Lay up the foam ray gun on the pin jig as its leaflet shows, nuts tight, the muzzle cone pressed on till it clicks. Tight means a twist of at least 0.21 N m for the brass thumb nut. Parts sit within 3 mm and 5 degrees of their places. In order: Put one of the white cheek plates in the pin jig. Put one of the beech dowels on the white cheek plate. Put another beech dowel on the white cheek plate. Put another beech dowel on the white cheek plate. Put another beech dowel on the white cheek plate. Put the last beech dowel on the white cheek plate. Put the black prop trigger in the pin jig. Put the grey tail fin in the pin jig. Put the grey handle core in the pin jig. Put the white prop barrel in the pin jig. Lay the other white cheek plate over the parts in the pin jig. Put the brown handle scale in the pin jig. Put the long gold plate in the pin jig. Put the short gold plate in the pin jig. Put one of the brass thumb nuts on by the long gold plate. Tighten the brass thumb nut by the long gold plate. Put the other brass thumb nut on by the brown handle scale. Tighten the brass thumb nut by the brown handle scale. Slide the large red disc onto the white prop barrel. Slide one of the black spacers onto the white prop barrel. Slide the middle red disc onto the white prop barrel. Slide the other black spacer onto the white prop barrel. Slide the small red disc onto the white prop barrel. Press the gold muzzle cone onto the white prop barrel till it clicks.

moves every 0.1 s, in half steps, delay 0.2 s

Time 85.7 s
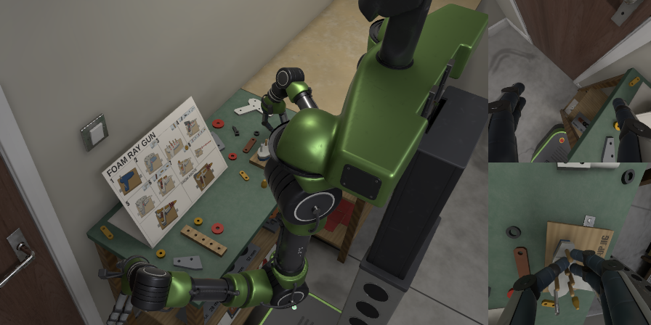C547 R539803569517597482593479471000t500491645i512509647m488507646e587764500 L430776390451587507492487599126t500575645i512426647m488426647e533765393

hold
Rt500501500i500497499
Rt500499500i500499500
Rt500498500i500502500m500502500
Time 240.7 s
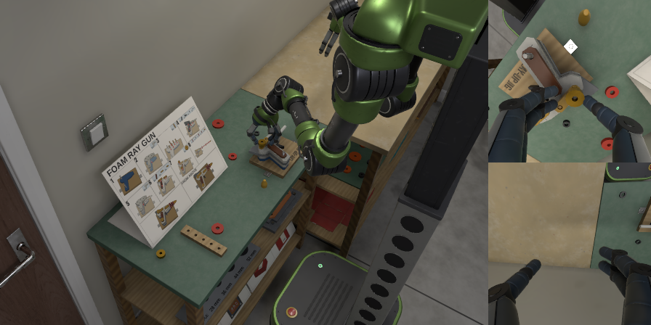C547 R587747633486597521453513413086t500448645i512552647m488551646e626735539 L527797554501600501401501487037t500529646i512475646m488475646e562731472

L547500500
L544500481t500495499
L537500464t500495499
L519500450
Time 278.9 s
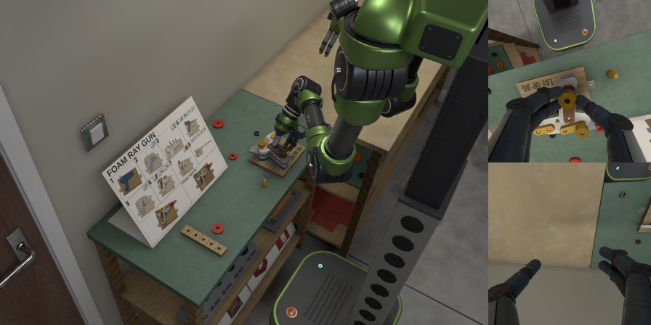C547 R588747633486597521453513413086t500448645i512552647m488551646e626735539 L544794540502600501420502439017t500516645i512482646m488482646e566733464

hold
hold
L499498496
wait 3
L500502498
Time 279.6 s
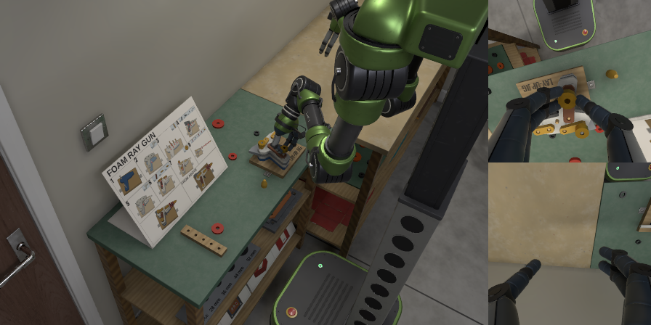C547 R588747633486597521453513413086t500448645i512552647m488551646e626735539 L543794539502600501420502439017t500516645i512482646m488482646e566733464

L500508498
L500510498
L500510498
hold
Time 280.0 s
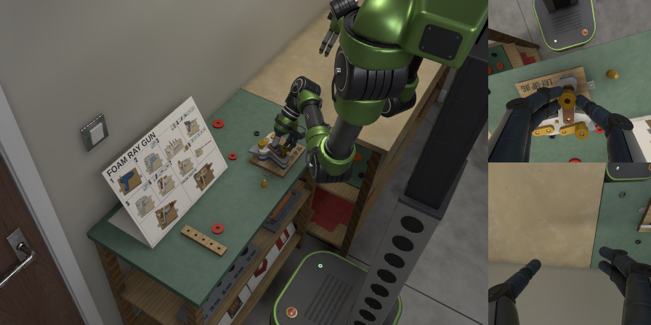C547 R588747633486597521453513413086t500448645i512552647m488551646e626735539 L543795540502600500420502439017t500516645i512482646m488482646e566733464

L501504496
hold
L503500496
hold
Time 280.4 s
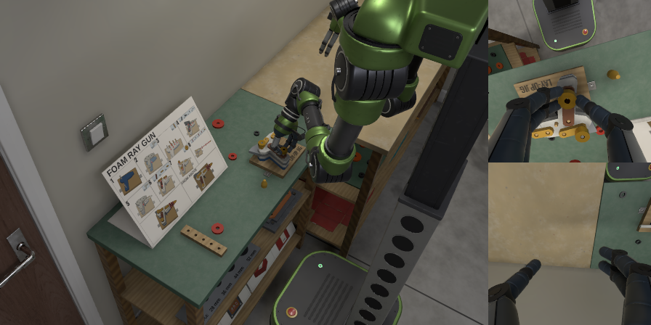C547 R588747633486597521453513413086t500448645i512552647m488551646e626735539 L543796540502600501420502439017t500516645i512482646m488482646e566733464

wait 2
L500504498
L500508498500506500500
L500508498500540500500
L500504498500578500500
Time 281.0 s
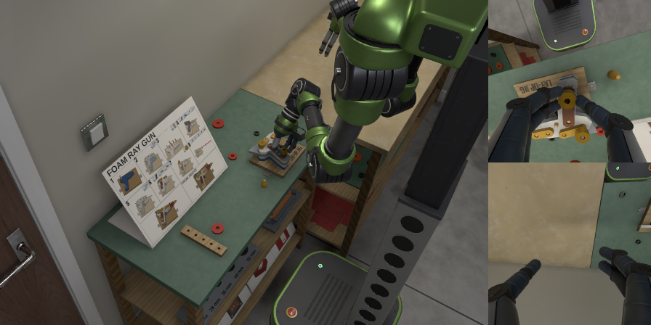C547 R588747633486597521453513413086t500448645i512552647m488551646e626735539 L544796540502600501420502440017t500516645i512482646m488482646e566733464

L500500498500608500500
L500500498502620502500
L502500500502624502500
L502500500502624502500
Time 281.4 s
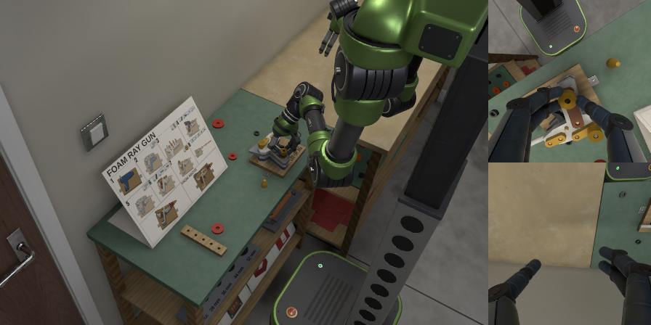C547 R587747633486597521453513413086t500448645i512552647m488551646e626735539 L543797540502600499402502480017t500516645i512483646m488482646e567734456

L502500498502624500500
L504500499502624500500
L504500499502624500500
L504498499502618502500
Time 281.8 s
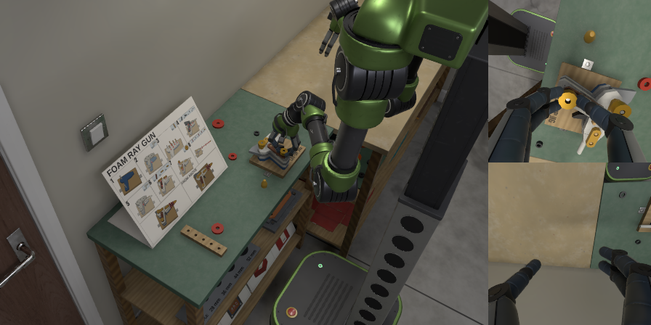C547 R588747633486597521453513413086t500448645i512552647m488551646e626735539 L544797540501600498414502551017t500517645i512483646m488482646e568735446

L502498498504584503500
L502498498504544501500
hold
hold
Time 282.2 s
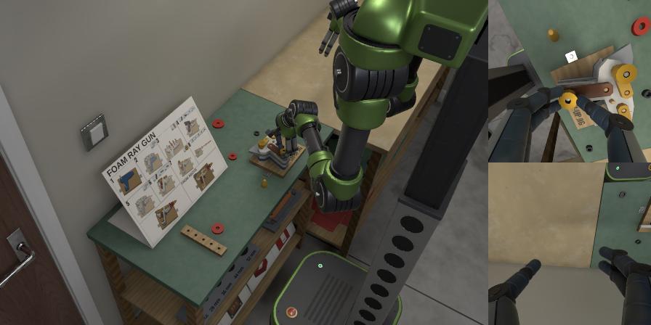C547 R587747633486597521453513413086t500448645i512552647m488551646e626735539 L544797541499600498458501591017t500517645i512483646m488482646e568735441

hold
hold
Lt500494498i500505499m500505499
Lt500501500i500501500m500501500
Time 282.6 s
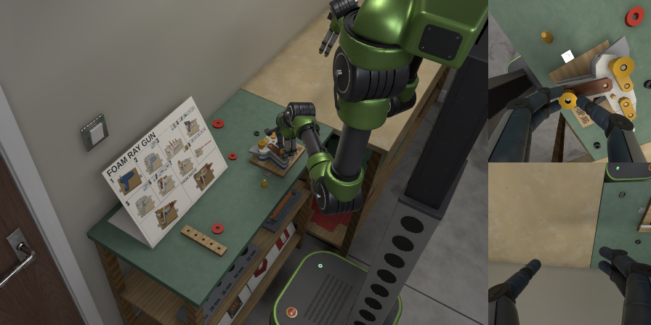C547 R588747633486597521453513413086t500448645i512552647m488551646e626735539 L544797541499600499461501592020t500519646i512482646m488482646e569735441

Lt500502500i500499500m500499500
L500500498t500502500i500497500m500497500
Lt500503500i500496500m500496500
Lt500507500i500493500m500493500
Li500495500
Lm500498500
hold
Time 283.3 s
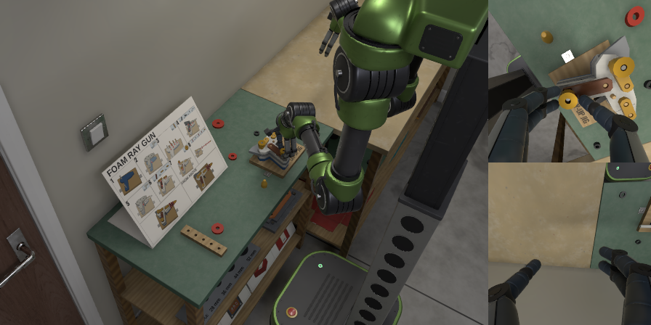C547 R588747633486597521453513413086t500448645i512552647m488551646e626735539 L544797541500600499461501592032t500525646i512476646m488475646e568735441

hold
L502500498
L502504498
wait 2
L500500498m500499500
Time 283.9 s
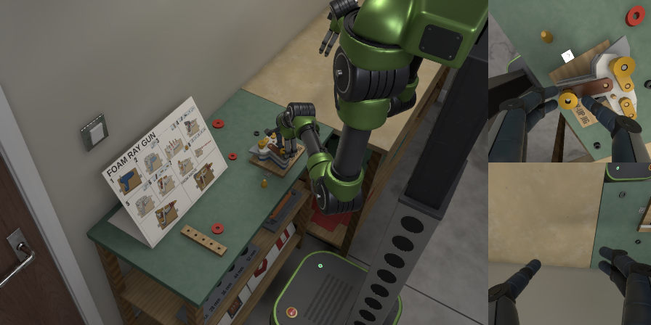C547 R588747633486597521453513413086t500448645i512552647m488551646e626735539 L544798541500600499461501592034t500527646i512475646m488475646e568735441

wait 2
L504496489
L509492481
L521492483
L533494487
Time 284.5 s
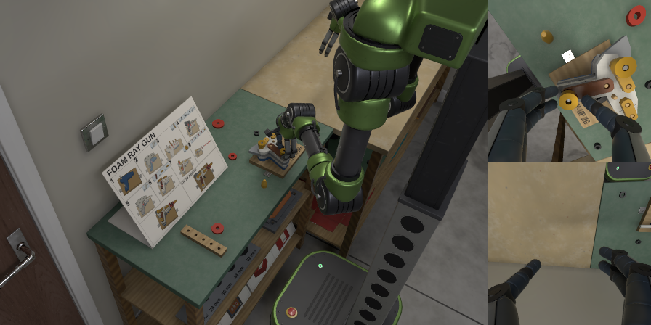C547 R588747633486597521453513413086t500448645i512552647m488551646e626735539 L544798540500600499461501592035t500527646i512475646m488475646e569735439

L537498484
L537500474t500497499
L529500462
L516500454t500494499
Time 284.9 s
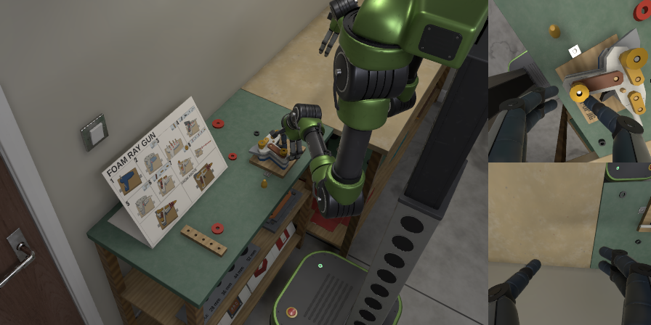C547 R587747633486597521453513413086t500448645i512552647m488551646e626735539 L550797538499600499461500592038t500530646i512475646m488475646e569735436

L496500451
L478502453t500494499
L463502469t500496499
L453502488
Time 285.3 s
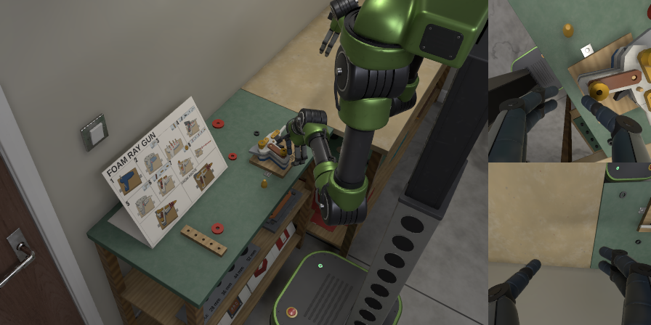C547 R588747633486597521453513413086t500448645i512552647m488551646e626735539 L551797530499600499462501592032t500524645i512475646m488475646e570734429

L457500511t500502500
L465498526t500503501
L480498535t500504501
L493498541t500507502
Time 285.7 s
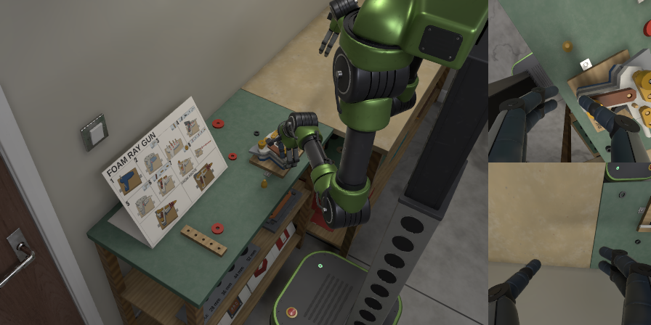C547 R587747632486597522453513413086t500448645i512552647m488551646e626735539 L543797530500600499461501592029t500521644i512475646m488475646e571734431

L511498543t500508502
L526500537t500508501
L540500525500502500500
L545500510
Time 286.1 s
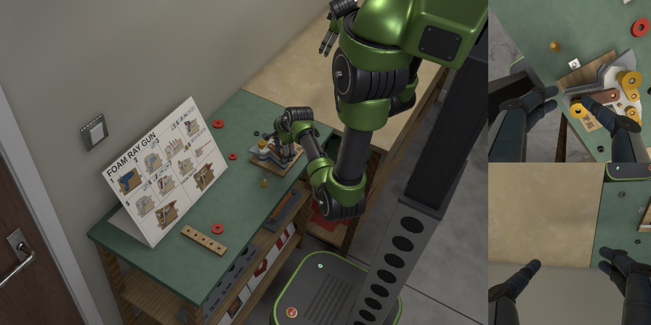C547 R587747633486597522453513413086t500448645i512552647m488551646e626735539 L543797537499600499461501592037t500529646i512475646m488475646e569735437

L542498491t500498500
L537498476t500497500
L525500464t500496500
L512500455
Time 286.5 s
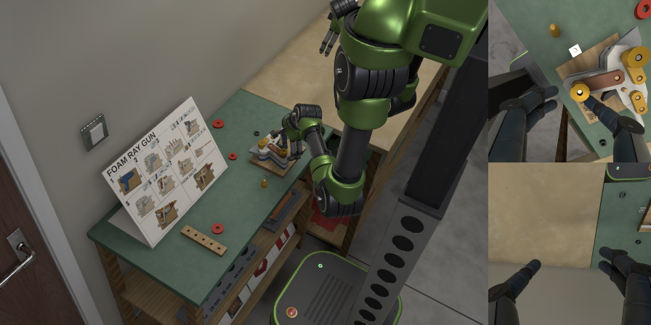C547 R588747633486597521453513413086t500448645i512552647m488551646e626735539 L550797537499600499462501592038t500530646i512475646m488475646e569735436

L496502451t500495499
L480502454t500494499
L461502467
L452500485
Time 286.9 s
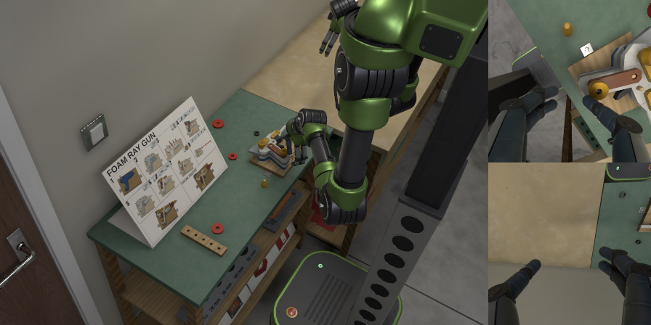C547 R588747633486597521453512413086t500448645i512552647m488551646e626735539 L551797531499600499462501593033t500525645i512475646m488475646e570734429

L454500508t500501500
L463500526t500502500
L479500537t500504500
L495498542t500506501
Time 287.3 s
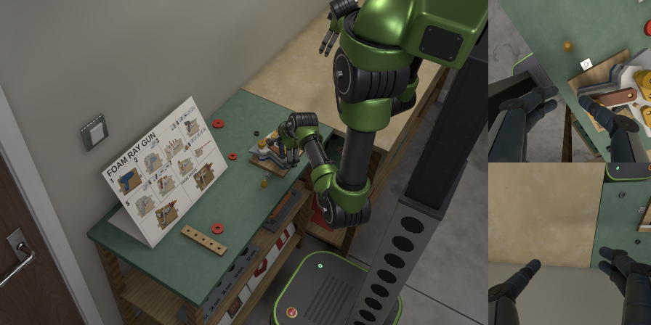C547 R587747632486597522453513413086t500448645i512552647m488551646e626735539 L543797530500600499462501592030t500521644i512475646m488475646e571735431

L511498541t500507502
L526498537t500507502
L540500525
L545500510
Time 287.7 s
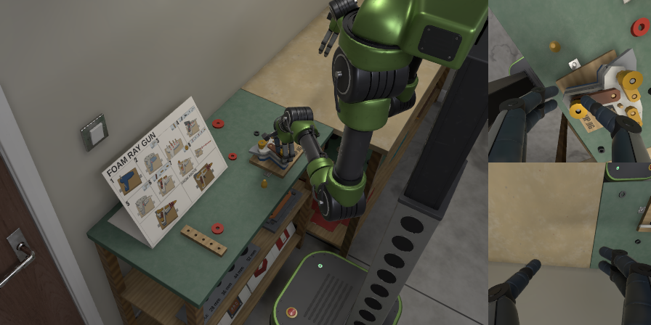C547 R587747632486597522453513413086t500448645i512552647m488551646e626735539 L543797537499600499461501592036t500528646i512475646m488475646e569735437

L544500491
L537498476t500498499
L525500464
L512500455t500497499
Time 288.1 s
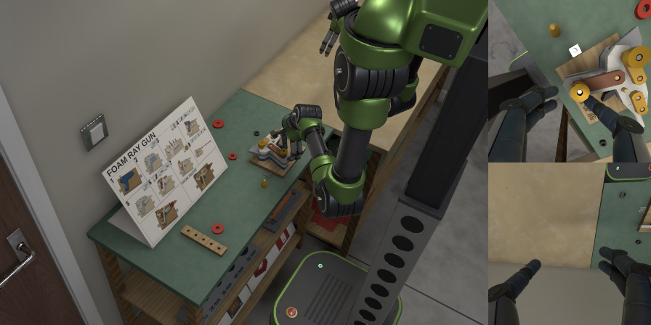C547 R588747633486597521453513413086t500448645i512552647m488551646e626735539 L550797537499600499462501592038t500530646i512475646m488475646e569735436

L496500453t500495499
L480500454t500494499
L461500467
L452502485
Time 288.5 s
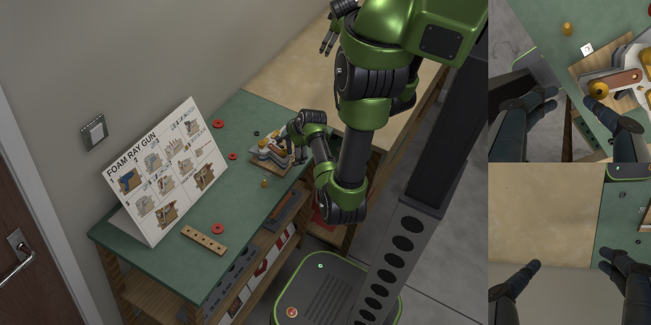C547 R588747633486597521453512413086t500448645i512552647m488551646e626735539 L551797531500600499462501593033t500525645i512475646m488475646e570734430

L454500508t500501501
L463500526t500502501
L477500537
L492500543t500505501
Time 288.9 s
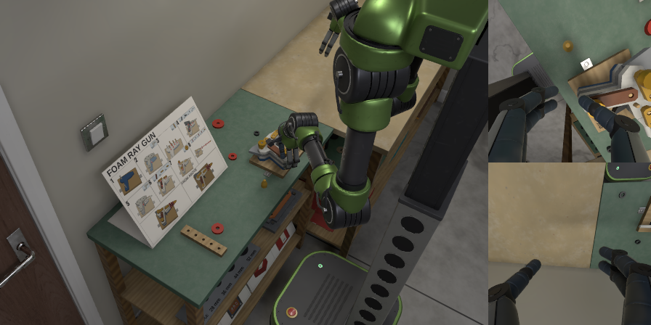C547 R587747632486597522453513413086t500448645i512552647m488551646e626735539 L543797530500600499462501592030t500522645i512475646m488475646e571734431

L511498543t500506501
L526498537t500507501
L540498525t500505501
L547500510
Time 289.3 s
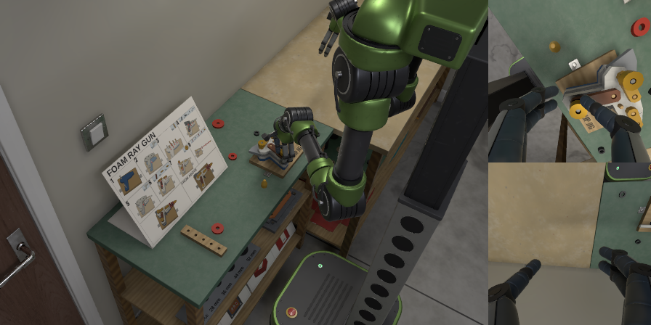C547 R587747633486597522453513413086t500448645i512552647m488551646e626735539 L543798537499600499461501592036t500528646i512475646m488475646e569735437

L544500491t500499500
L537500476t500498500
L525500464t500497500
L512500455t500496499
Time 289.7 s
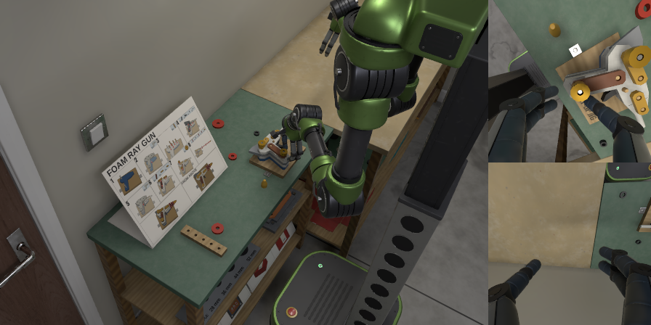C547 R588747633486597521453513413086t500448645i512552647m488551646e626735539 L550798537499600499462501592038t500530646i512475646m488475646e569735436

L496500453t500495499
L479500456t500494499
L461500469
L452502485
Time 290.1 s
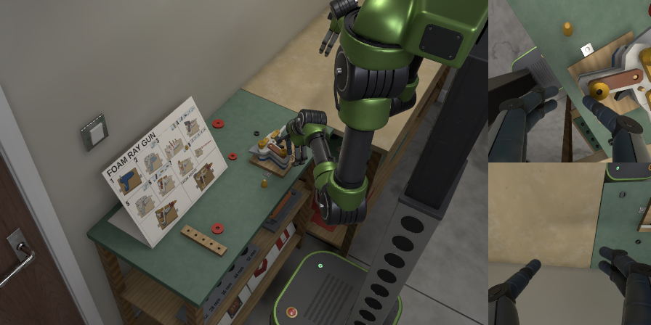C547 R588747633486597521453513413086t500448645i512552647m488551646e626735539 L551797531499600499462501593033t500525645i512475646m488475646e570734429

L454500508
L463500526t500502500
L477500537t500504500
L492500543t500506501
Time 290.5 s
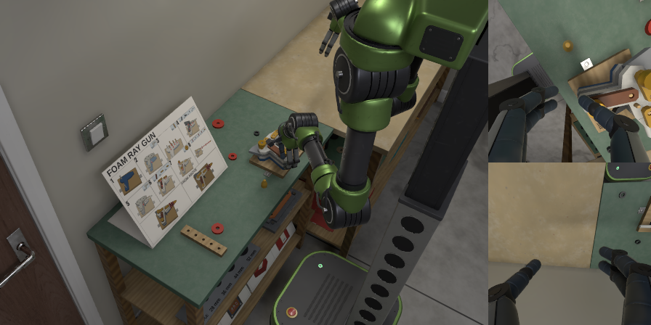C547 R587747632486597522453513413086t500448645i512552647m488551646e626735539 L543798530500600499462501592029t500521644i512475646m488475646e571734431

L511498543t500508502
L526498539t500508502
L540498525t500506501
L547498510
